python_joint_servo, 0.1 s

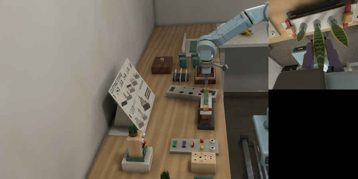R joints 66 12 67 118 -32 68 -9, 428 -46 221, 1 0 -100, -3 -100 0, 23. Torso joints 496. Camera 439 1421 959, 22 -86 -46, -98 -19 -11
arm.servo_j([1.154, 0.207, 1.173, 2.054, -0.553, 1.184, -0.159])
arm.gripper.move(0.023)
torso.move(0.496)

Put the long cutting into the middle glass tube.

pass
